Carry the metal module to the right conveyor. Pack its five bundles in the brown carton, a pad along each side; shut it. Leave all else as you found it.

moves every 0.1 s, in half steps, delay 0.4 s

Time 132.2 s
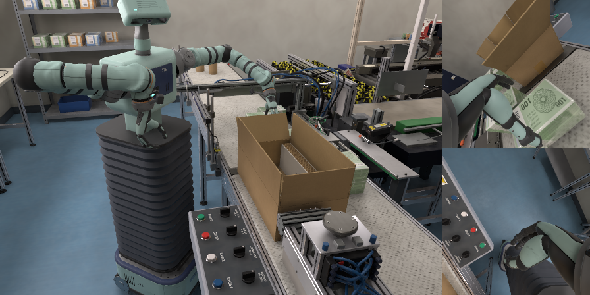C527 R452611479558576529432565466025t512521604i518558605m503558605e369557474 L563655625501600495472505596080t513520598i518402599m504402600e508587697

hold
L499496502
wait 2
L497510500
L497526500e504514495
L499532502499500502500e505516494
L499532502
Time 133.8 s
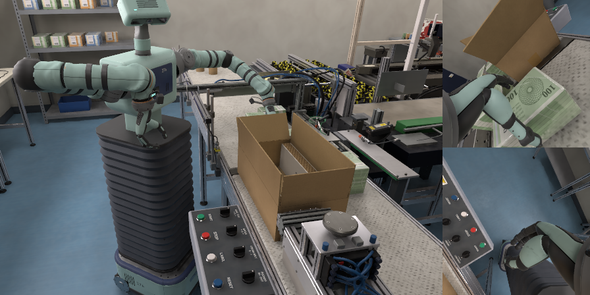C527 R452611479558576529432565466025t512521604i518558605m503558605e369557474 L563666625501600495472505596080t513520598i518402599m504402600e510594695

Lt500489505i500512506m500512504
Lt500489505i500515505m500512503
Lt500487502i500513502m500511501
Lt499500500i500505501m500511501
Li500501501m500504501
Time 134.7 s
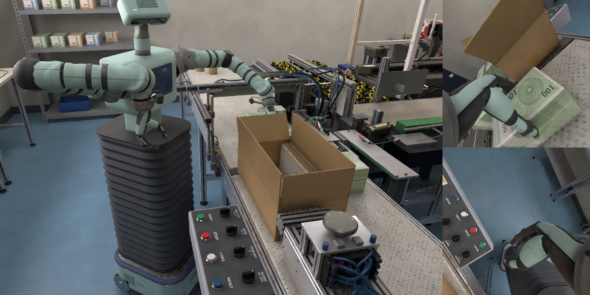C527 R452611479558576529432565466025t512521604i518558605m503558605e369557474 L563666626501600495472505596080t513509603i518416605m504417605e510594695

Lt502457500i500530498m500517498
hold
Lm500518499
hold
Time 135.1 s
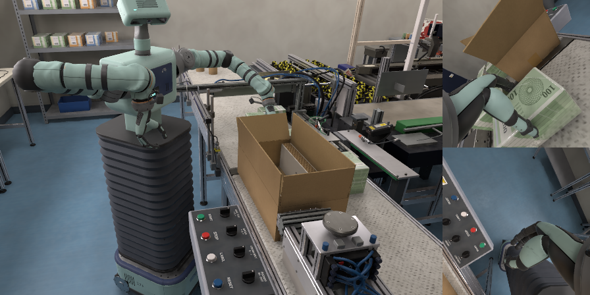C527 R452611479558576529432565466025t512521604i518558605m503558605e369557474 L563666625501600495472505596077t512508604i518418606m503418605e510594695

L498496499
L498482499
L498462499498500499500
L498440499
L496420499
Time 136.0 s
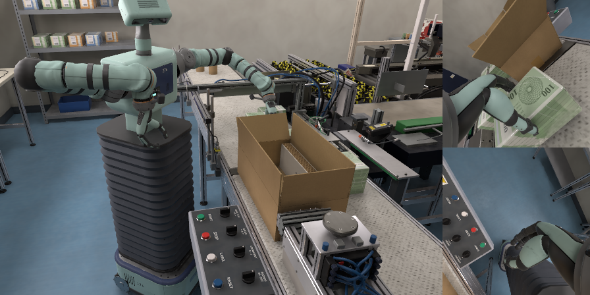C527 R452611480558576529432564466025t512521604i518558605m503558605e369557474 L563659626501600495471505596076t513507604i518418605m504418605e509590697

L498390499
L498386499
L497382500
L496382499
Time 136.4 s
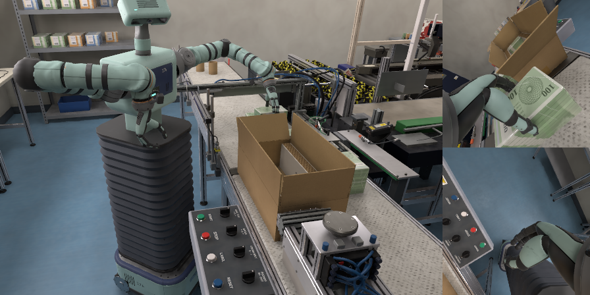C527 R452611480558576529432565466025t512521604i518558605m503558605e369557474 L563639626501600495472505596076t513507604i518418605m504418605e507580699

L495382491
L494386478497498498500
L488402453494496495500e516488482
L480422427491496495500e527496475
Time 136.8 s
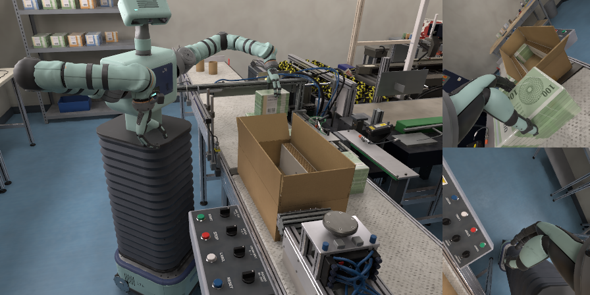C527 R452611480558576529432565466025t512521604i518558605m503558605e369557474 L563616626501600495472505596076t513507604i518418605m504417605e504571699

L477450409489494494500e534504468
L474470399489494491500t501459501
L472482398489494491500
L474486402487494490500
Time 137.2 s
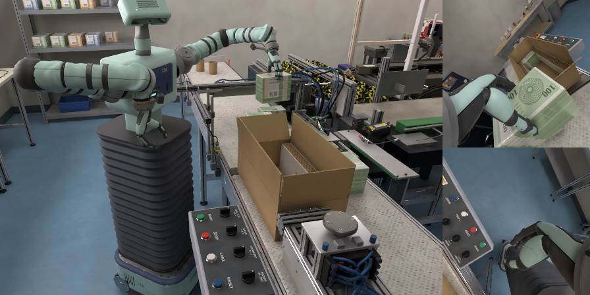C527 R452611480558576529432564466025t512521604i518558605m503558605e369557474 L562596618504600492470509595076t513507604i518418605m504418605e506567697

L477488422489496491500
L481490445492498494500
L488490473
hold
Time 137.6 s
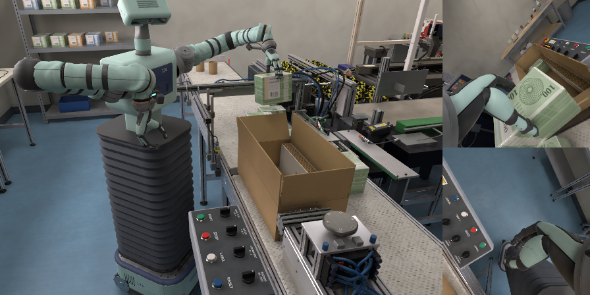C527 R452611479558576529432564466025t512521604i518558605m503558605e369557474 L558591596509598485466517593077t513508604i518418605m504418605e514569689

L498492503497500500500
hold
hold
hold
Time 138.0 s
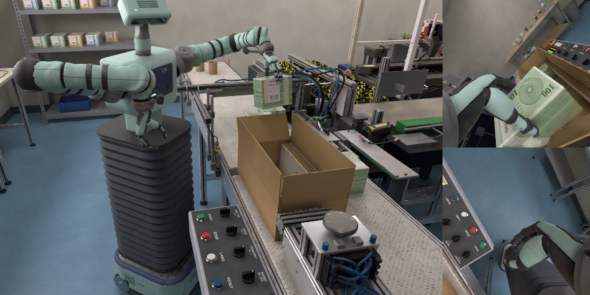C527 R452611479558576529432565466025t512521604i518558605m503558605e369557474 L555591585513597482465522591078t513509604i518418605m504418605e519571683

B505496498
B513488494
B521479490
B529471486
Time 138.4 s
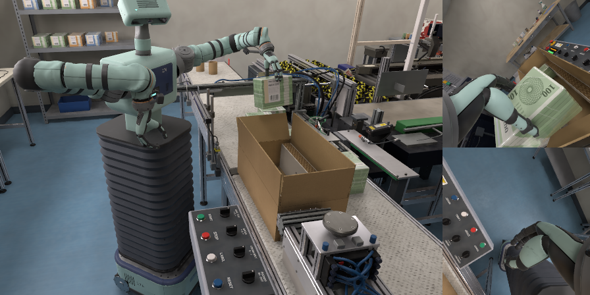C527 R452611479558576529432565466025t512521604i518558605m503558605e369557474 L555591586512597481465522591078t513509604i518418605m504418605e519571683

B536464482
B541459480
B544457479
B544457479
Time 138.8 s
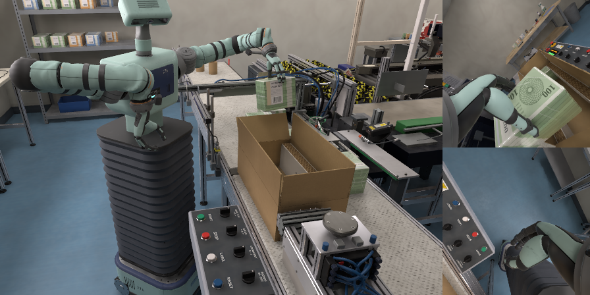C527 R452610471558576527431564467025t512521604i518558605m503558605e369557468 L558591575512597480467523592078t513509604i518418605m504418605e523571674

L493488510 B543457479
B540460480
B536465483
B529472486
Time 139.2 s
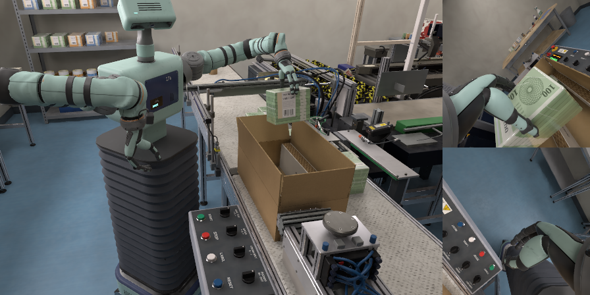C527 R452611442560576524429565472025t512521604i518558605m503558605e369557448 L564591539511597480473522594078t513509604i518418605m504418605e534571644

B521479490
B512488494
hold
hold
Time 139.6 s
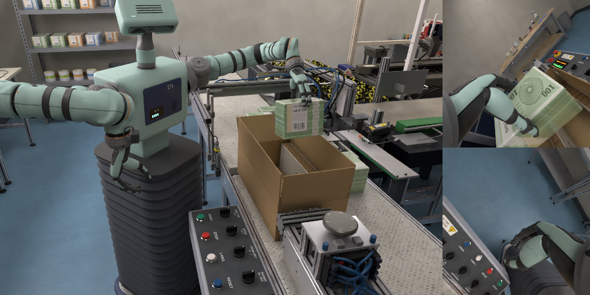C527 R449611418561576521428565476025t512521604i518558605m503558605e367557427 L566591508510597479478522595078t513509604i518418605m504418605e544571614

hold
hold
hold
hold
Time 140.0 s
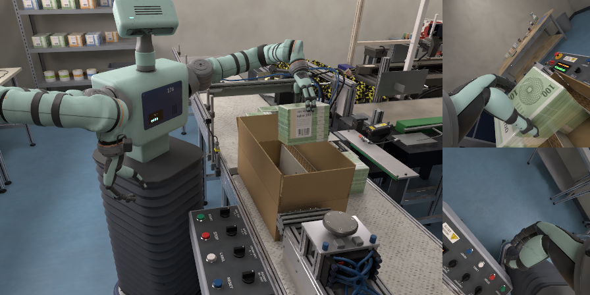C527 R448611412562576520427565477025t512521604i518558605m503558605e365557421 L567591500509597479480522595078t513509604i518418605m504418605e546571604

hold
hold
Lt501459501i498530499m500516499
hold
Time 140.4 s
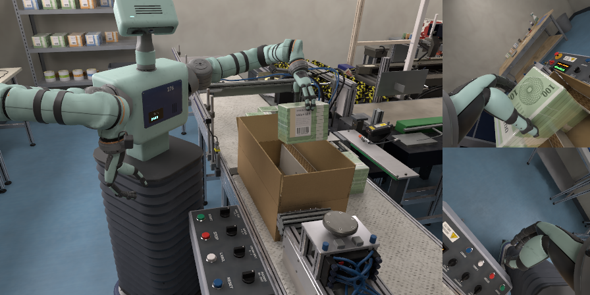C527 R449611413561576520427564477025t512521604i518558605m503558605e366557420 L567591501509597479480522595078t513509604i518418605m504418605e547571603

L498500503
L496520499
L494542501
L493562502
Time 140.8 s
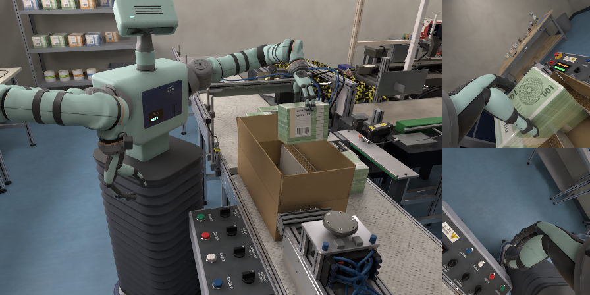C527 R448611413562576520427565477025t512521604i518558605m503558605e366557420 L567591501509597479480523595077t513509604i518418605m504418605e547571603

L494574505
L492578507
L491576505
L492576504
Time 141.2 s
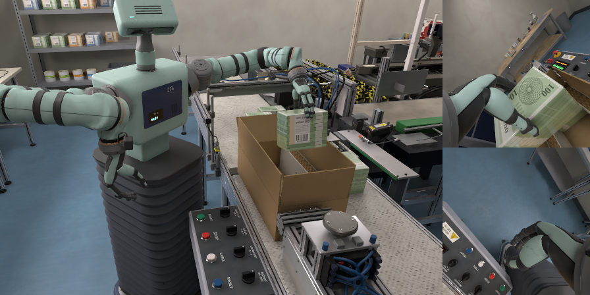C527 R448611412561576520427565477025t512521604i518558605m503558605e366557420 L567599501509597479480523595077t513508604i517418605m503418606e547573604

L493566502
L493546502
L495526504498500499500
hold
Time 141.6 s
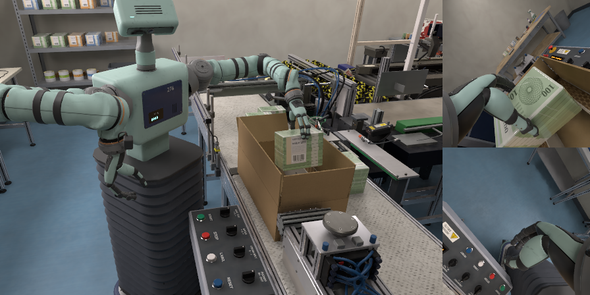C527 R448611413562576520427565477025t512521604i518558605m503558605e366557420 L566618502509597479480523595077t513508604i517418605m503418606e546581606

Lt499460501i500531499
L496490502
hold
L497494500500502500500
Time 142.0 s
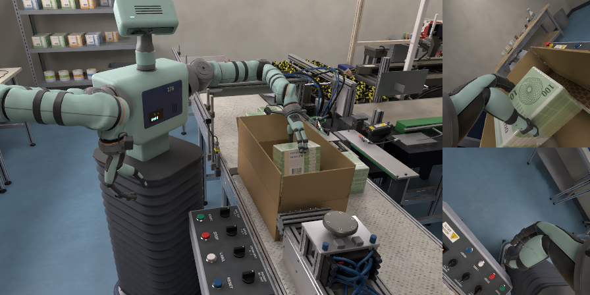C527 R448611412561576520427565477025t512521604i518558605m503558605e366557420 L565630502509597478480523595077t513508604i517418605m503418606e546587606

L499502494
L499510492503502500500
L496512495
L497512498
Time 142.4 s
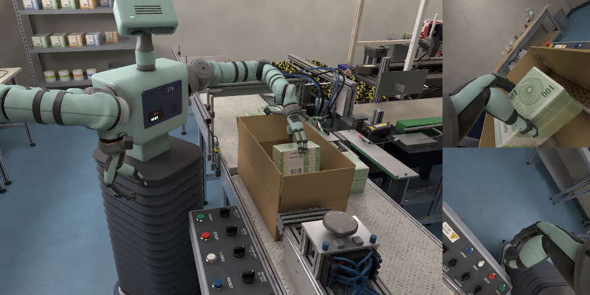C527 R448611413562576520427565477025t512521604i518558605m503558605e366557420 L565630502509597478480523595077t512508604i518418605m504418606e546587606

L497514500
L497514500
L497514500t502460501m500517498
L497510500
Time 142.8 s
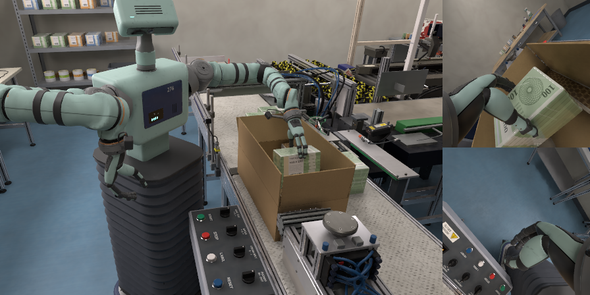C527 R448611412561576520427565477025t512521604i518558605m503558605e366557420 L566634500509598480481521596077t512508604i518418605m504418606e547589604

L497500500
hold
hold
hold
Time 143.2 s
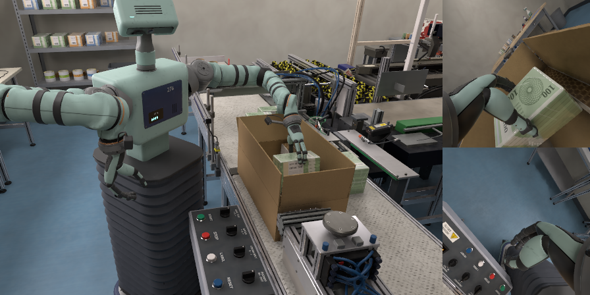C527 R448611413562576520427565477025t512521604i518558605m503558605e366557420 L566639500509598480481521596077t512508604i518418605m504418606e547593603

hold
hold
L496490502
hold
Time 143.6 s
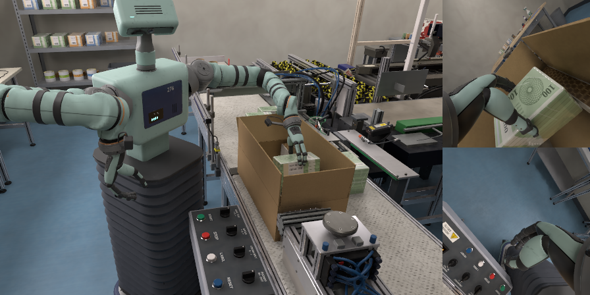C527 R448611412561576520427565477025t512521604i518558605m503558605e366557420 L566640500509598480481521596077t512508604i518418605m504418605e547593603

hold
L497510500497500500500
L497532500496498502500
L498542499496498502500
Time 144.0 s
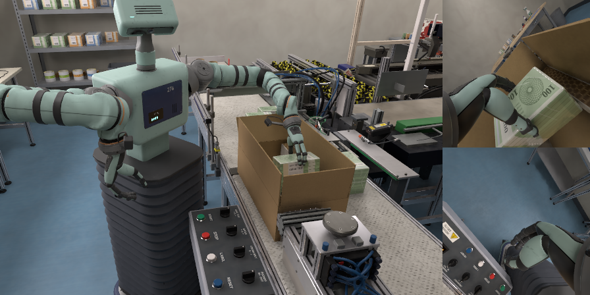C527 R448611412561576520427565477025t512521604i518558605m503558605e366557420 L566640500509598480481521596077t512508604i518418605m504418605e547593603

L498544499496498502500
L498546499
L498546499
L498536499
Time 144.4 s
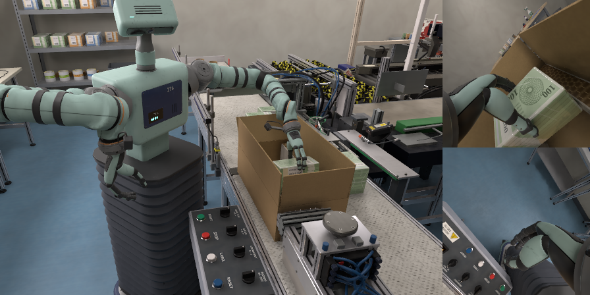C527 R448611412562576520427565477025t512521604i518558605m503558605e366557420 L566646499508597478480523595077t512508604i518419605m504418605e547596603

L497526500
L497520500
L497516500
L496504502
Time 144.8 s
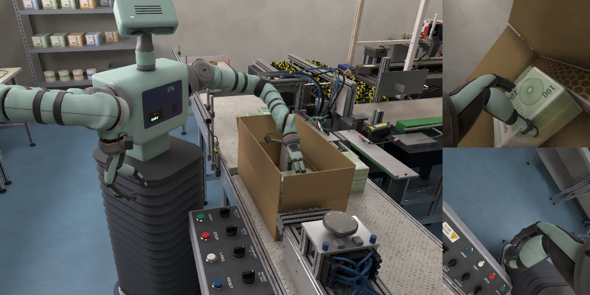C527 R448611412561576520427565477025t512521604i518558605m503558605e366557420 L566658498507597478479523595077t512509604i518419605m504418605e545604601

L496494502
Lt503460501
hold
L497500500t502470503i499523500m499512499
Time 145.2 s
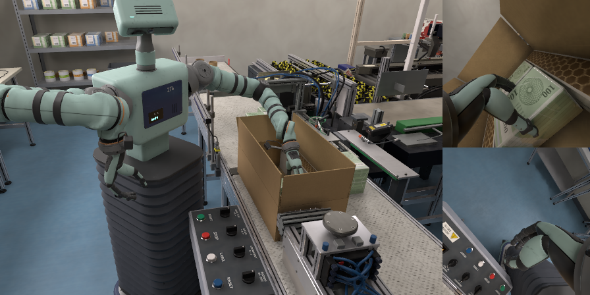C527 R448611413562576520427565477025t512521604i518558605m503558605e366557420 L566663498507597477479524595077t512508604i518419605m504418605e545608600

L496500502t500490502i500508501m500504500
L496498505t500501500i500499500m500499500
Lt500501499i500499500m501499500
L498498506t500501499i500499500m500498500
L498494506t500501499i500499501
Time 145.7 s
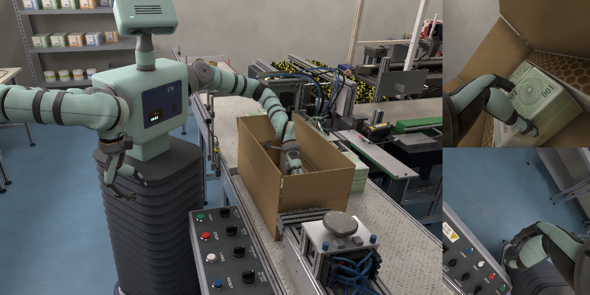C527 R448611413562576520427565477025t512521604i518558605m503558605e366557420 L566664498507597478480523595077t512509604i518418605m504418605e545609600

L497490508m500499500
L497482508t501500500
L495474509t500498501i500503501
L497466510t500496502i500504501
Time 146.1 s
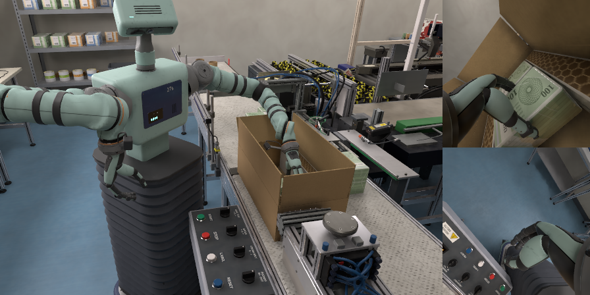C527 R448611412562576520427565477025t512521604i518558605m503558605e366557420 L566664498507597477479524595080t512510603i518415605m504415605e544609600

L497458510i500502500
L495436509t500499501i500496499m500497500
L497414508t501501500i500494498m500496500
L498402503
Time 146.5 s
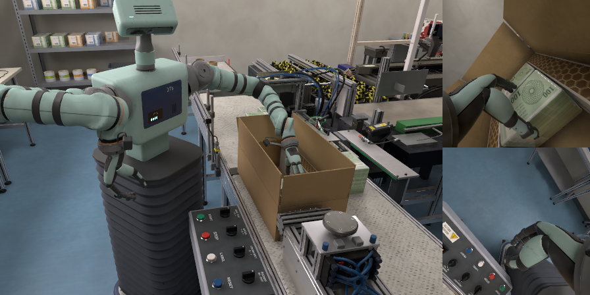C527 R448611412562576520427565477025t512521604i518558605m503558605e366557420 L566660500507597477479524595080t512510603i518414605m504414605e544606602

L497396500t501501500
L499394502t500501500
L500394503
L508398506502504501500
